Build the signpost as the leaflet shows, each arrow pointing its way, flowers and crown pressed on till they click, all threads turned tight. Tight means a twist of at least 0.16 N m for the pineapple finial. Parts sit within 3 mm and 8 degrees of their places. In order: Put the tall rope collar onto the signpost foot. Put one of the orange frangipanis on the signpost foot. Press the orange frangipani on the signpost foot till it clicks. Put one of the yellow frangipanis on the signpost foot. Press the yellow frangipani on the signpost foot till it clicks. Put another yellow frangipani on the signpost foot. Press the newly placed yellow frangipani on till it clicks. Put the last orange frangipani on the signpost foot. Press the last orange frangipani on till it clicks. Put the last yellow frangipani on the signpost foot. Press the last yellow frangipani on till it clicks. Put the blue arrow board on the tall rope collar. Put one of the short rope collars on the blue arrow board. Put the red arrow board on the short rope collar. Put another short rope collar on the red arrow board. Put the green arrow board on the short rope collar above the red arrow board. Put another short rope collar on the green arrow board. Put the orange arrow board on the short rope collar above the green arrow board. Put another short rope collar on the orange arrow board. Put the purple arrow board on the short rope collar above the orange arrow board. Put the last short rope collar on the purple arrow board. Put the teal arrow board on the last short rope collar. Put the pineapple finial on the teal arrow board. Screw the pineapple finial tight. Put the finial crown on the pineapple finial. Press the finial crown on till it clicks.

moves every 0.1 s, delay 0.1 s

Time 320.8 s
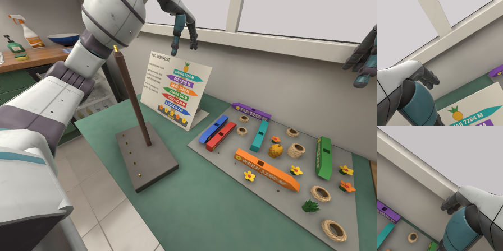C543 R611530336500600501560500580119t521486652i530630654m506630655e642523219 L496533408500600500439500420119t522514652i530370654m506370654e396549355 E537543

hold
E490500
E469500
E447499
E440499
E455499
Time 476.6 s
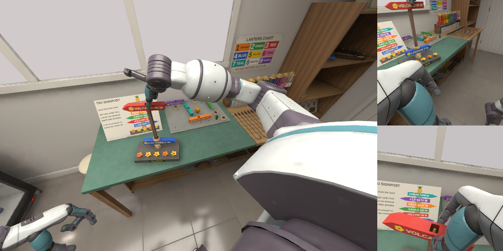C544 R450593383463593500501500600012t522536653i525579655m508556578e582573366 L408641263545587480461499408035t521480653i521404654m509445593e353560145 E461544

R500548500e509515493
R500552500e508515493
R500552500e507517492
R500551499t506528490e506518491
R500552499e504518491
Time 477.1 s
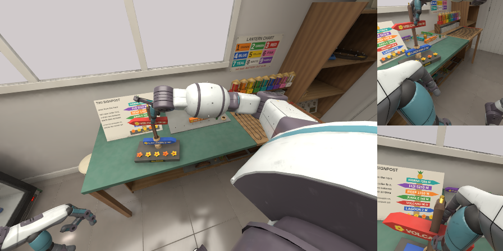C544 R450617383463593500501500600012t522536653i525579655m508556578e585580362 L408640263545587480461499408035t521480653i521404654m509445593e353560144 E461544

R500551499e503517492
R500546500e502516493
R500536500e501513494
R499525500
R499516499
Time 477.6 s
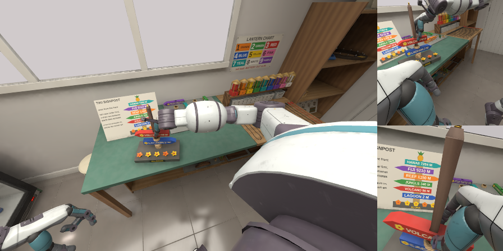C544 R450641383463593500501500600012t523536653i525579655m508556578e587589358 L408640263545587480461499408035t521480653i521404654m509445593e353560144 E461544

R500513499
R500507500
hold
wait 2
Rt502514497i501485496
R499498500t499500500i500499500
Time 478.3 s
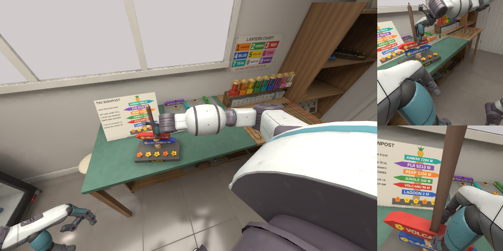C544 R450646383463593500501500600012t523536653i525580655m508556578e587591357 L408640263545587480461499408035t521480653i521404654m509445593e353560145 E461544

Rt500499500i500501500
R500497500
R505491500t501500500
R511484500t501499500i500500499
R517475500500499499500t501496500i500505500m500500501
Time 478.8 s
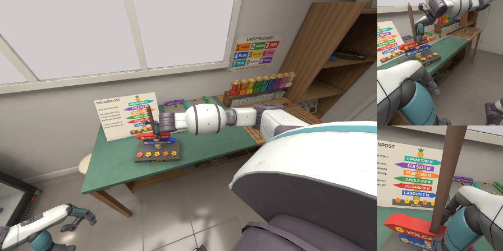C544 R451644383463593500501500600015t523534653i524582655m508556578e588590357 L408640263546587480461499408035t521480653i521404654m509445593e353560145 E461544

R521466502500497498500t499492500i498509500m500499506e521473502
R521458505500493497500i498508500m500499507e524465502
R520453507500489495500m500500507
R520450508500486493500t499498500m500500507
R519449509500485493500i499501500m500500507
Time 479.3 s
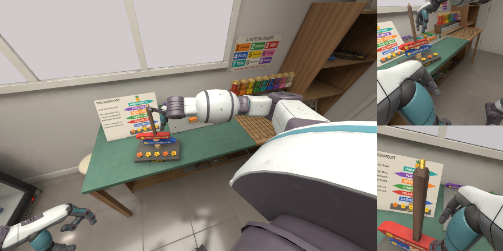C544 R461625385467594498491499600026t522526653i523590655m508555585e598576358 L408641263545587480461499408035t521480653i521404654m509445593e353560145 E461544

R519447510500485493500m500499506
R519447509501485493500m500500502
R519448509502485494500m500500501
R519448509502485494500m500500501
R519448509502485494500e510476497
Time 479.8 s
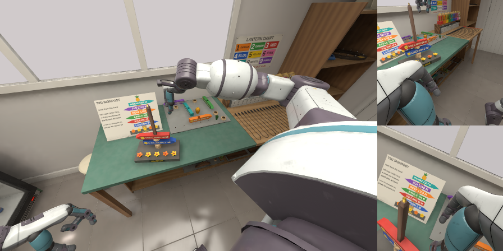C544 R473597389481598493464499593027t522525653i522591655m508554592e608561357 L408641263546587480461499408035t521480653i521404654m509445593e353560145 E461544

R519448509502485494500
R519448509503485494500
R519449509503485494500
R518451508503486495500
R516455508504487495500
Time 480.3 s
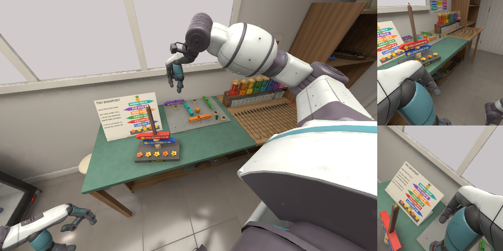C544 R485566394495600496437500578027t522525653i522591655m509554593e612549355 L408641263546587480461499408035t521480653i521404654m509445593e353560145 E461544

R513465506503490496500
R508477504502493498500
R504489502
hold
hold
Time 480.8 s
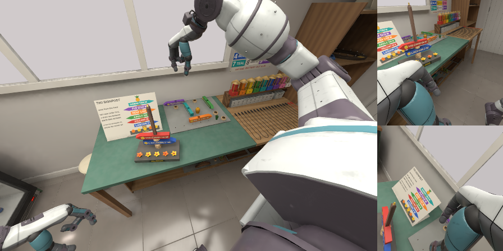C544 R490552396499600500427499568027t522525653i522591655m509554593e611547356 L408641263546587480461499408035t521480653i521404654m509445593e353560145 E461544

hold
R500500500500500499500
B500498500
B500494499
B501491499
B501489499
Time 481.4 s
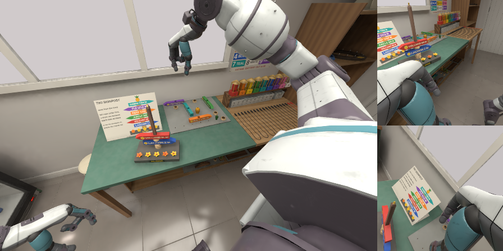C544 R490552396500600500427500568027t522525653i522591655m509554593e611547357 L408641263546587480461499408035t521480653i521404654m509445593e353560145 E461544

B501486499
B502483498
B502481498
B502479498
B502476498
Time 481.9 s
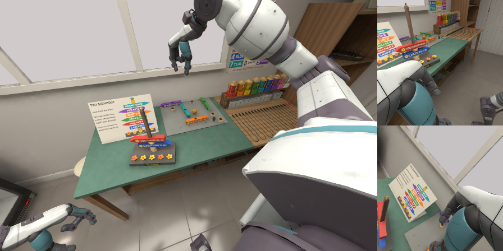C544 R490552396500600500427500568027t522525653i522591655m509554593e612547357 L408641263546587480461499408035t521480653i521404654m509445593e354560146 E461544

B502474497
B502472497
B503470497
B503468497
B503466496
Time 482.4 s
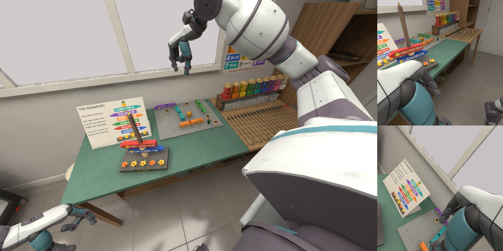C544 R490552396500600500427500568027t522525653i522591655m509554593e611547356 L408641263546587480461499408035t521480653i521404654m509445593e353560145 E461544

B503465496
B503464496
B503463496
B503462496
B503461496
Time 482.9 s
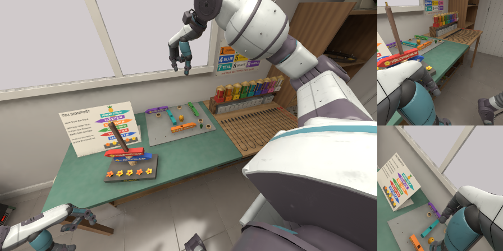C544 R490552396500600500427500568027t522525653i522591655m509554593e611547356 L408641263546587480461499408035t521480653i521404654m509445593e353560145 E461544

B503460496
B503460496
B504461496
B504461496
B503461496
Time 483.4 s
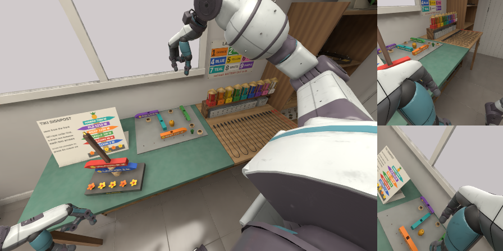C544 R490552396500600500427500568027t522525653i522591655m509554593e610547356 L408641263545587480461499408035t521480653i521404654m509445593e352560145 E461544

B503462496
B503463496
B503463496
B503464497
B503466497
